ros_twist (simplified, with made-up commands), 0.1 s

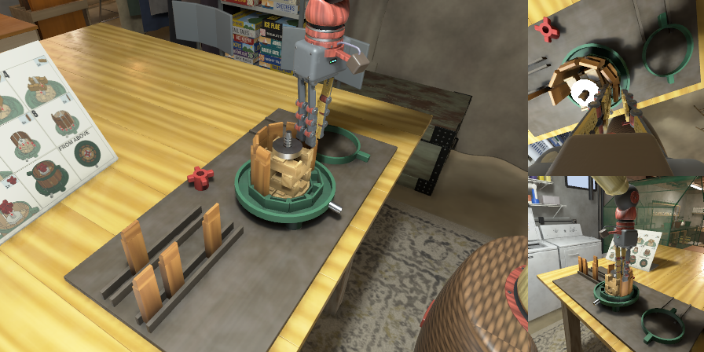R 523 -4 163, 0 -1 -100, -18 -98 1, 22. Camera 196 548 558, 49 -60 -63, -76 -64 2

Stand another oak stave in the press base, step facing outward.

twist: {linear: {x: 0.005, y: 0.000, z: 0.022}, angular: {x: 0.00, y: 0.00, z: 0.00}}
gripper: {position: 0.022}
